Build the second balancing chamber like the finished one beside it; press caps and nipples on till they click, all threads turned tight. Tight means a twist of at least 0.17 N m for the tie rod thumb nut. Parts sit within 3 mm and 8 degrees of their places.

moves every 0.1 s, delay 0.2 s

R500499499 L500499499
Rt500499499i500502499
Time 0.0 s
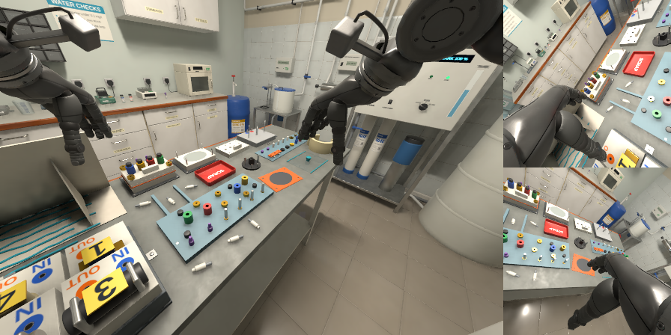C533 R537538331500600500471500596096t515488623i521606624m504606625r487607622l472604602e608504263 L424540325500600500530500404096t515512623i521394624m504394625r487393622l472396602e385527249 E482524

Rt500492497i500509496m500505498r500503499
Rt498485492i500516491m500514492r500510495l499505497
Rt499480487i500521486m500516488r500514491l499509493
Rt500484487i500518486m500515488r500520485l498517486
Ri500511489m500512490r500514488l499514488
Rt501496495m500508494r500510492
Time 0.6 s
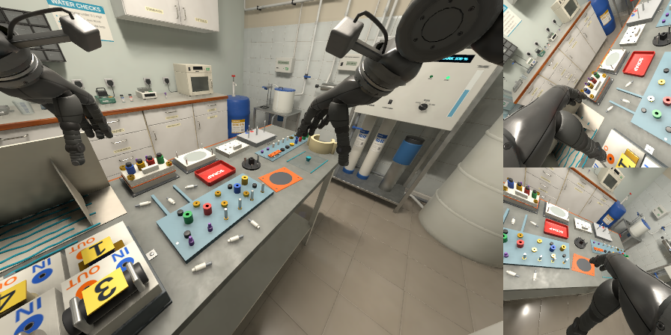C533 R537538331500600500471500596096t514474616i521619618m504618618r487615617l471608600e608504263 L424540325500600500530500404096t515512623i521394624m504394625r487393622l472396602e385527249 E482524

Rl500505494
Rl499504495
Re502505505
Re505512513
Re507517518
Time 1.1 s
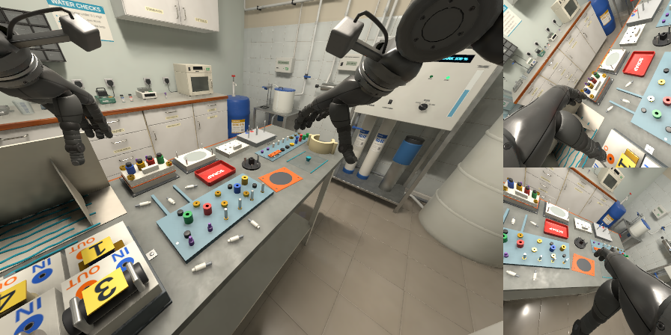C533 R537538331500600500471500596096t515464607i521630607m504630608r487631605l470623586e608504263 L424540325500600500530500404096t515512623i521394624m504394625r487393622l472396602e385527249 E482524

Re507517519
Re505517519
Re504517518
Re502517518
hold
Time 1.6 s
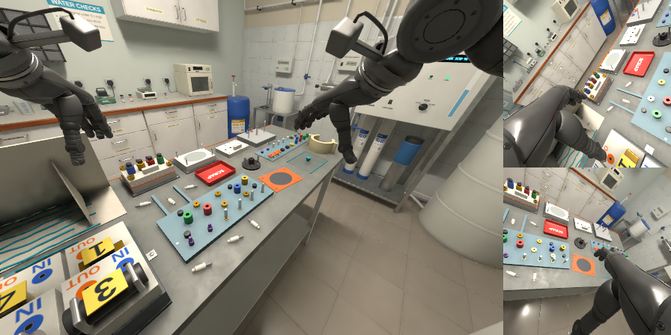C533 R537538331500600500471500596096t515464606i521630607m504630608r487631605l469625584e611511271 L424540325500600500530500404096t515512623i521394624m504394625r487393622l472396602e385527249 E482524

hold
hold
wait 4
R501498499
R504498500500501501500
R507497502501502502500
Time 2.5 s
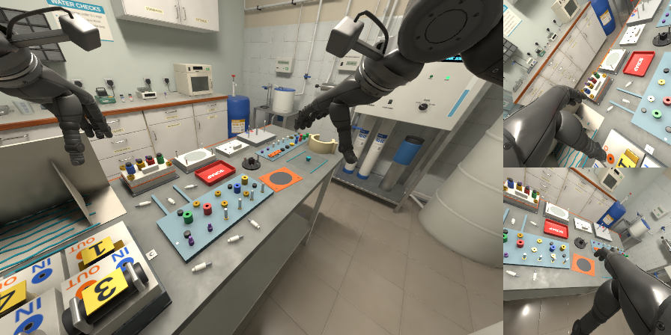C533 R537538331500600500471500596096t515464606i521630607m504630608r487631605l469625584e612516276 L424540325500600500530500404096t515512623i521394624m504394625r487393622l472396602e385527249 E482524

R510497504501503502500
R514496506501503503500e506503494
R517496507500504503500e508504491
R520496508501505504500e509506490
R523497509501506505500e511508489
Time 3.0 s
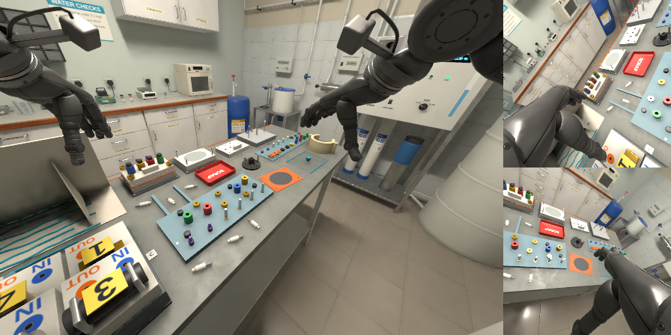C533 R541537333497600501474499597096t515464606i521630607m504630608r487631605l469625584e614518274 L424540325500600500530500404096t515512623i521394624m504394625r487393622l472396602e385527249 E482524

R527496510501506506500e513510488
R530497510501506507500e513512487
R532499511501506508500e513514487
R533501512501506508500e513516488
R534503513501506509500e513518489
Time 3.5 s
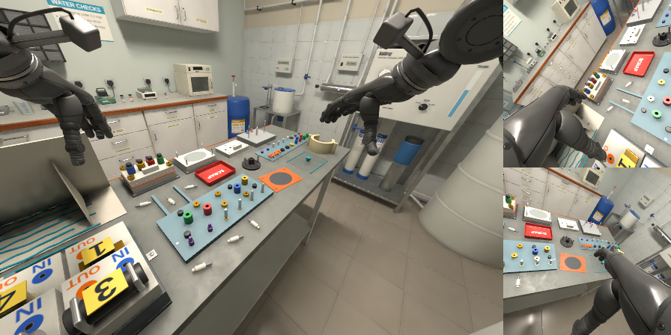C533 R553536338487599503484495599096t515464606i521630607m504630608r487631605l469625584e620522268 L424540325500600500530500404096t515512623i521394624m504394625r487393622l472396602e385527249 E482524

R535507512500506510500e513521490
R534509512500506510500e513524491
R533512513500506510500e511525494
R530516515500505510500e510527496
R526520516500504511500e508528498
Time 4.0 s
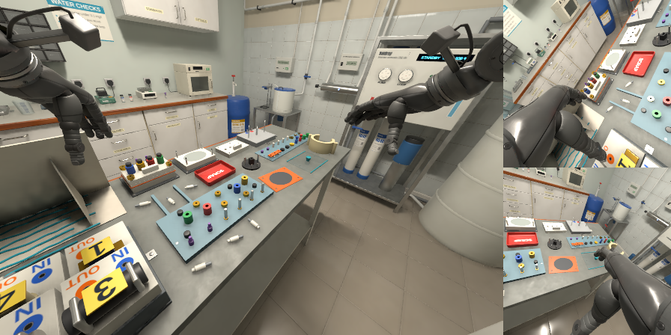C533 R571539345470595505496493600096t515464606i521630607m504630608r487631605l469625584e627533262 L424540325500600500530500404096t515512623i521394624m504394625r487393622l472396602e385527249 E482524

R522522517500502511500e506529502
R517525518500501511500e504530505
R511527520500501510500e502530508
R504529521500500509500e500529512
R496528522500498508500
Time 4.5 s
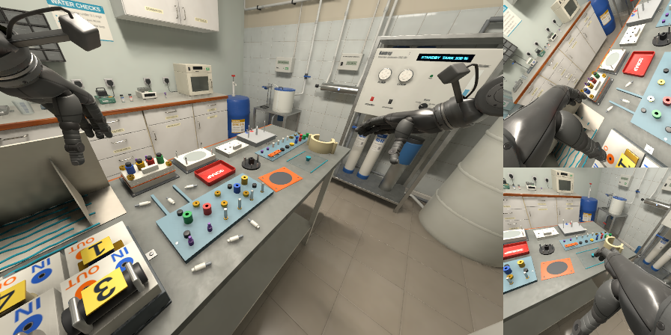C533 R584550355452587507503493600096t515464606i521630607m504630608r487631605l469625584e631548262 L424539325500600500530500404096t515512623i521394624m504394625r487393622l472396602e385527249 E482524

R489528524500497508500e494525520
R483527525500497507500e492520521
R477524525501496505500e489515524
R470523525502494503500e487512526
R466518525502494501500e485508526
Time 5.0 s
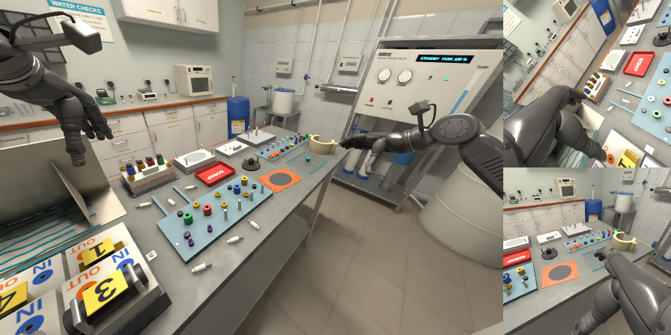C533 R581565368438579505501494600096t515464606i521630607m504630608r487631605l469625584e628562271 L424540326500600500530500404096t515512623i521394624m504394625r487393622l472396602e384527249 E482524

R464514523503494499500e483504528
R461510522503493498500e481500528
R460506521504493497500e480495528
R461502519505494495500e480491526
R463500518506494493500e480488524
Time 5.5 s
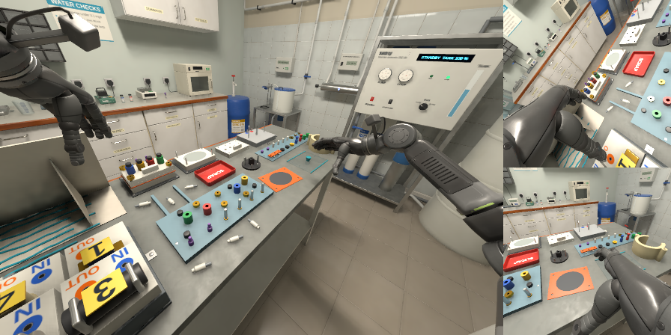C533 R563574381437578500489490599096t515464606i521630607m504630608r487631605l469625584e620565286 L424540325500600500530500404096t515512623i521394624m504394625r487393622l472396602e385527248 E482524

R465497516506494492500e479484523
R466498514506493490500e477482523
R468499511505492488500e476479521
R472501509504491486500e474477521
R477500507503490484500e474475517
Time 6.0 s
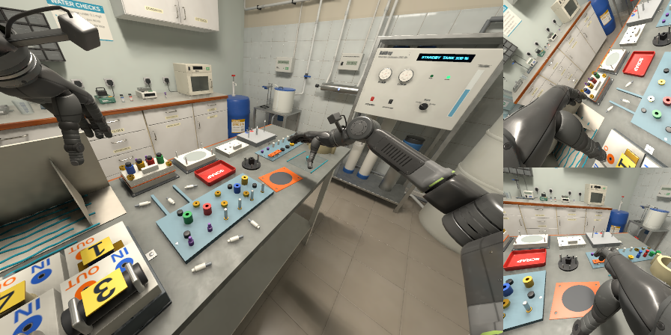C533 R545575390447585501475484595096t515464606i521630607m504630608r487631605l469625584e609558298 L424540325500600500530500404096t515512623i521394624m504394625r487393622l472396602e385527248 E482524

R481499506503490483500e474475514
R485495505504491483500e474475513
R490492504504492484500e476475510
R494489504504493484500e478476506
R497487504504494485500e479478505 Le500500500
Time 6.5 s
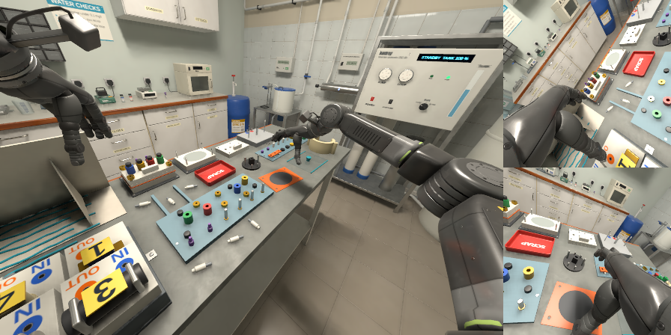C533 R534576395473596499455489588096t515464606i521630607m504630608r487631605l469625584e596546307 L424540325500600500530500404096t515512623i521394624m504394625r487393622l472396602e385527248 E482524

R498485504504495487500e480479503
R500486503504496488500e482480502
R501485503504497489500e485483500
R502484502504498491500e488486500
R503488501503498492500e489489500
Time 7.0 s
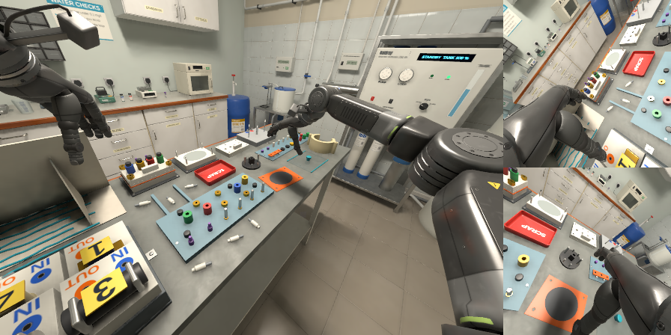C533 R534570398499600504444496582096t515464606i521630607m504630608r487631605l469625584e586533309 L424539325500600500530500404096t515512623i521394624m504394625r487393622l472396602e385527248 E482524

R503490501502498494500e491491499
R502491500502499496500
R501494500
R500497499500500499500
R500499499500500499500
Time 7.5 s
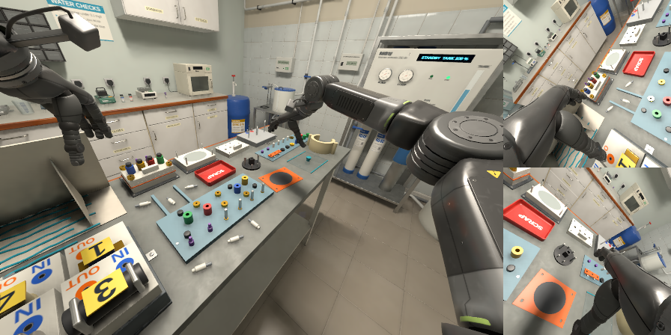C533 R536565399511599509440500580096t515464606i521630607m504630608r487631605l469625584e582528308 L424540325500600500530500404096t515512623i521394624m504394625r487393622l472396602e385527248 E482524

hold
hold
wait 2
R500498498
R500497497
hold
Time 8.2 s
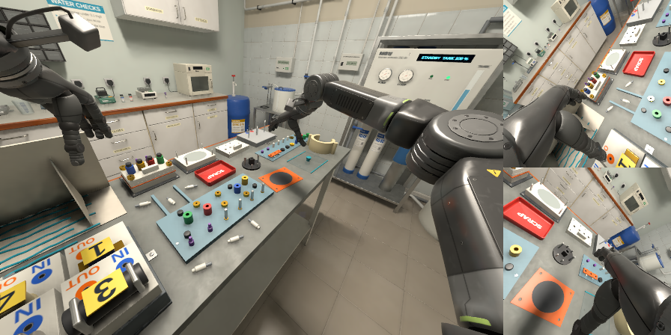C533 R536564400513599509440500580096t515464606i521630607m504630608r487631605l469625584e581527308 L424540325500600500530500404096t515512623i521394624m504394625r487393622l472396602e385527248 E482524

hold
hold
R500510499t500504504i500494505m500496504r500494505l501497504 L492499487
R499522499t500510508i500489509m500490508r500489509l502492509 L483499474
R499534498t500511509i500487510m500488510r500487510l502491510 L475499463
R499538498t500509507i500494504m500495504r500494504l501496504e507513502 L472499458
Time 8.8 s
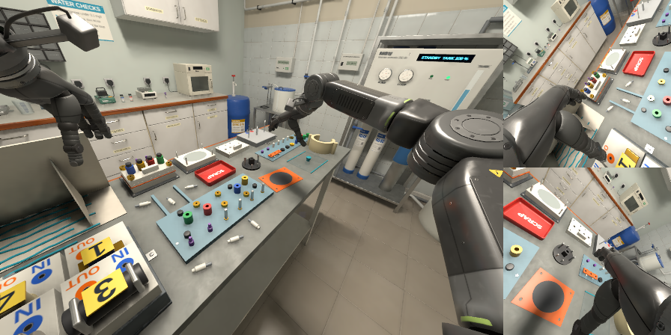C533 R536565399513599509440500580096t515465607i521629608m504630609r487630606l469624584e582528308 L423540323500600500530500404096t515512623i521394624m504394625r487393622l472396602e384527247 E482524

R500544499t500505504i500496503m500495504r500496503l501496504e505514503 L470498455
R500543499t500503502i500495502m500497500e503515505 L470499455
R500543499t500493495i500499501m500497501e504517504 L470499456
R500538499t500498499i500500501m500499501r500499500e502515504 L470499456
R500531499t500501500i500501500e501512502 L470498455
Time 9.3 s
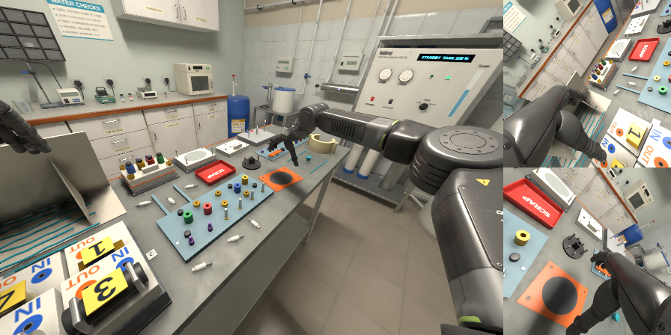C533 R536586399513599509440500580096t515477618i521617618m504618618r487618615l472614595e586534310 L409539302500600500530500405096t515512623i521394624m504394625r487393622l472396602e373533228 E482524

R500522499t500503501e499509503 L470499454
R500510499t500502501 L470499455
L470500456
L470498455
L471498455
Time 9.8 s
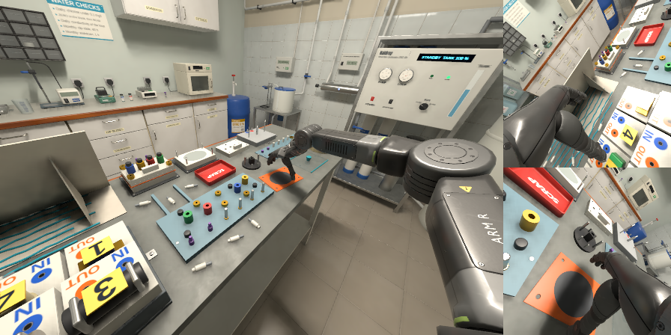C533 R536601399513599509440500580096t515477617i521616618m504617619r487617615l472614595e586540311 L393539280500600500530500404096t515512623i521394624m504394625r487393622l472396602e367542207 E482524

L471499455
L471499456
L471499456
L472499457
L478499467
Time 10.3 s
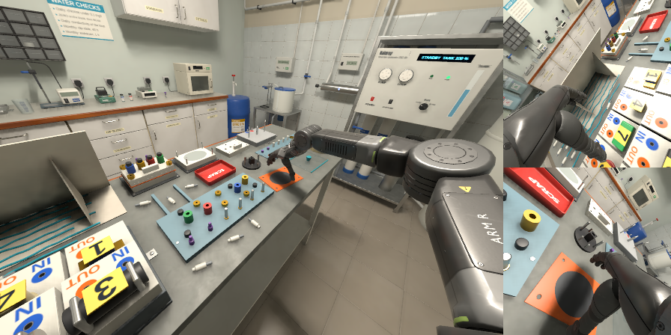C533 R536601399513599509440500580096t515477617i521616618m504617619r487617615l472614595e586540311 L377539257500600500530500404096t515512623i521394624m504394625r487393622l472396602e367552189 E482524

L486499478
L490499484e504503489
R501500500500500501500 L491498484
L491498484
L490499482
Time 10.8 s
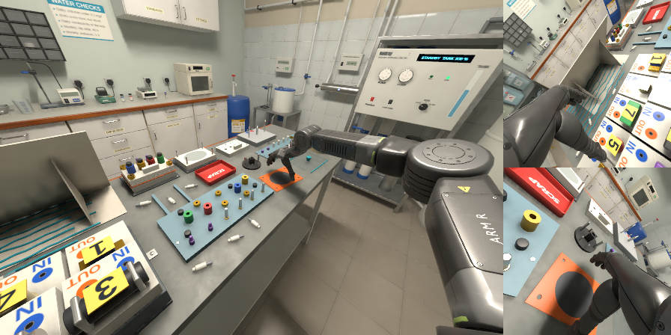C533 R536601400513599509440500580096t515477617i521616618m504617619r487617615l472614595e586540312 L366540242500600500529500404096t515512623i521394624m504394625r487393622l472396602e369558180 E482524

L489499481
L492499485
Le505498491
hold
L501499500
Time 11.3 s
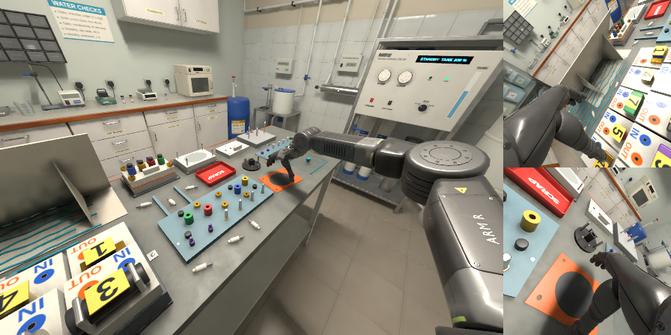C532 R535602400512599509440500580096t515477617i521616618m504617619r487617615l472614595e586541312 L360541234500600500530500404096t515512623i521394624m504394625r487393622l472396602e371559175 E482524

hold
hold
hold
R502499500 L502498499
L502497499
R502499500
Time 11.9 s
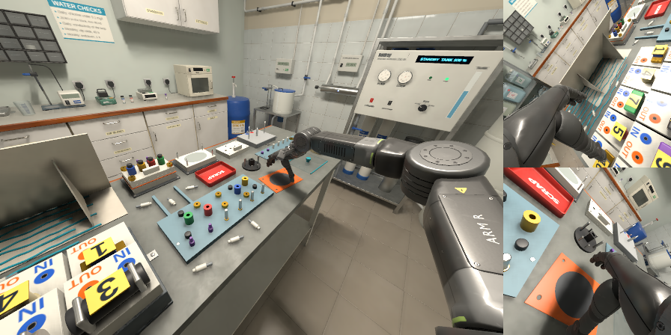C532 R535602400512599509440500580096t515477617i521616618m504617619r487617615l472614595e586541312 L360541233500600500530500404096t515512623i521394624m504394625r487393622l472396602e372559173 E482524

hold
hold
R502508499
R503516499
R503519499
R502514499t500503501i500497502m500497502r500498502l500497502
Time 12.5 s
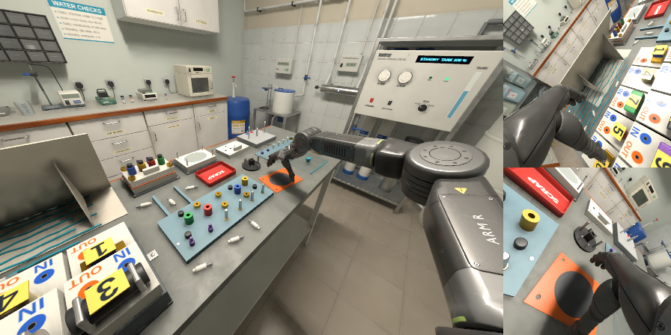C532 R536603400512599509440500580096t515477617i521616618m504617619r487617615l472614595e586541312 L360540233500600500530500404096t515512623i521394624m504394625r487393622l472396602e372559174 E482524

R501510499t500505502i500495503m500495503r500496503l500495504
R501506499t500505502i500495503m500495503r500495503
Rt500503502i500495503m500495503r500494503l500495503
Ri500496503m500495503r500495503
hold
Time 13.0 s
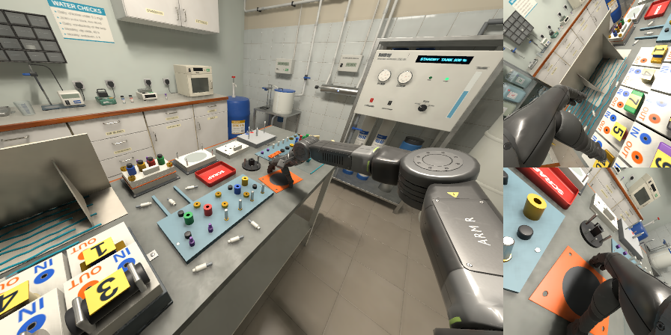C532 R536610400512599510440499580096t515481619i521612621m504613622r488614618l472610598e587545313 L360540233500600500530500404096t515512623i521394624m504394625r487393622l472396602e372559174 E482524

R502503499499501499500m501497500r500498501l500499501 L502499500
R504503498499504499500t500504501i500496501m501497500r500495501l500497503
R507503497499508499500e503502500
R509503496499513499500t501504501i500495501m500496501r500496501l500496502e506504498 Le501499499
R511503496499516500500i500495502e506503498
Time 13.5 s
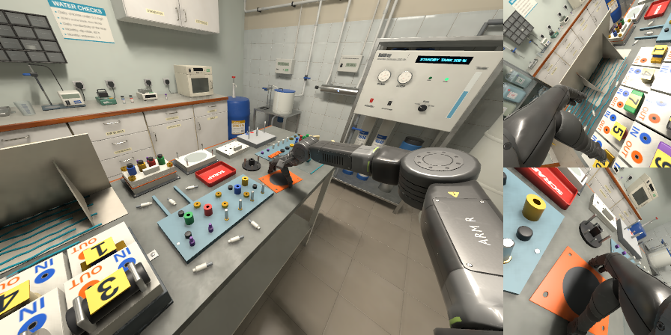C532 R536610400512599510442499582096t514482620i521610622m504612622r488608621l472606601e587544313 L360540233500600500530500404096t515512623i521394624m504394625r487393622l472396602e372559174 E482524

R512503496499518500500e503498498
R512503495499520500500e501500500
R512503495499520499500e501502500
R513503495499520499500
R513503495499520500500
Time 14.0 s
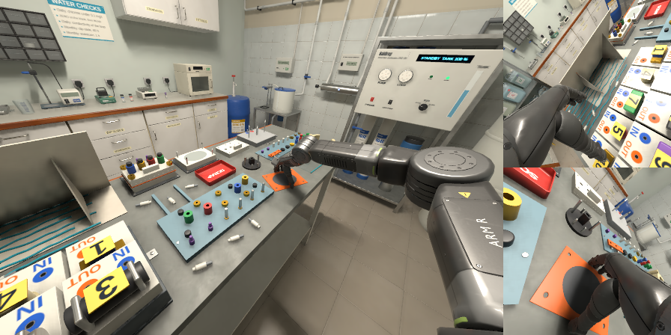C533 R541609398514599506466499594096t514484620i521610622m505611623r488604622l473599605e589544311 L360539233500600500530500404096t515512623i521394624m504394625r487393622l472396602e372558173 E482524

R513503495499520500500
R513503495499520499500
R512503495499520499500
R512503495499520500500e491496504
R512503495499520500500
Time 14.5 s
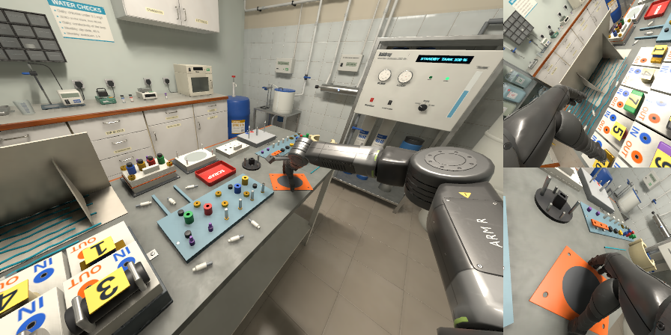C533 R546609396515599501501499600096t515484620i521609623m505610623r488604622l473599605e589543312 L360540233500600500530500404096t515512623i521394624m504394625r487393622l472396602e372558173 E482524

R513503495499520500500
R512503495499520500500
R512503495498520500500
R513503495498520500500e494507504
R513503494499520500500e495508504
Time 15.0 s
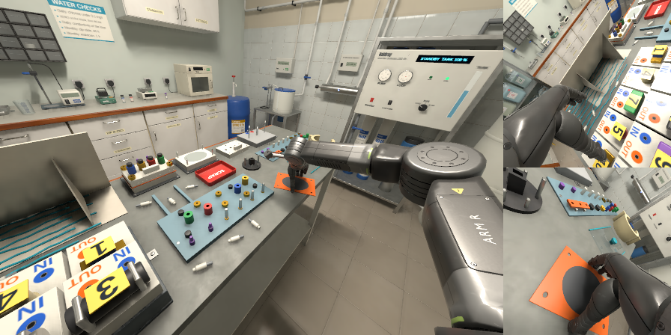C533 R551609393514599496534499594096t514484620i521609623m505610623r488604622l473599605e586542313 L361540233500600500530500404096t515512623i521394624m504394625r487393622l472396602e372558173 E482524

R513504494499519500500
R514503494499517500500
R515503493498513500500
R517504492498508500500
R518503492t501501501i499497502m499499501l499502499
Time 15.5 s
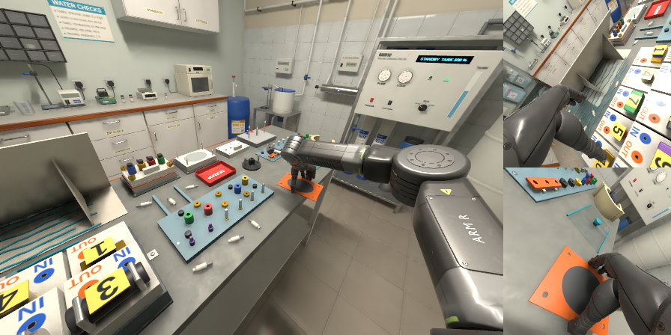C533 R557609391512599492563499578096t515484620i522609623m505610623r488604622l473599605e583544314 L361540233500600500530500404096t515512623i521394624m504394625r487393622l472396602e372558173 E482524

R513502494t500501500i500499500m499500500l500501500
R508501496499500501500t499500500i500500499m500501500r500501500
R505496496500500501500t499499499i500503498m500502499r500502500l500501499
R507492495501501502500t499498499i500504498m501503499r500503500l500502499
R513492489503501505500t500497499i500507497m500503498r500503499
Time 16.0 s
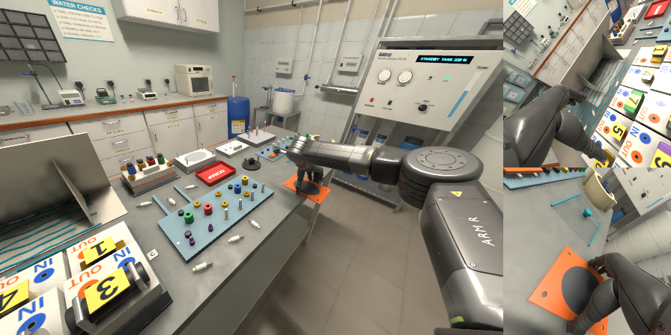C533 R562609388512599490567499574096t516483620i522608623m504610623r488604622l473599605e587544312 L361540233500600500530500404096t515512623i521394624m504394625r487393622l472396602e372558173 E482524

R518495484506500508500t501494497i500513493m500506496r500510494l500508495
R519497483507500508500t498495497i500512493m499506496r500512493l501507495
R515498486505500506500i500507495r500510494l500511492
R508498492503500503500t500498499i500504496e515499490
Rl499507495
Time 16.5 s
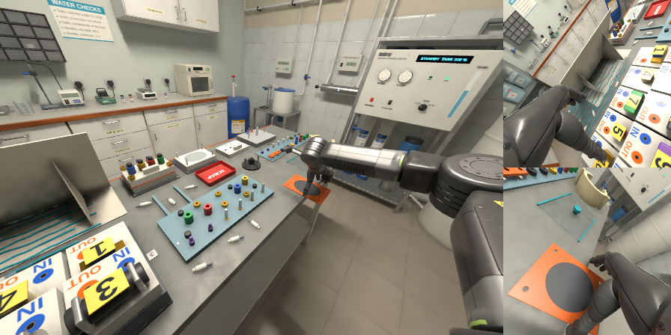C533 R568607383503600498568500574096t515478617i521616620m504616619r488614617l473604602e600544305 L360540233500600500530500404096t515512623i521394624m504394625r487393622l472396602e372558173 E482524

R500500500l499504497
Ri500499500l499504497
hold
hold
R502506498499499501500
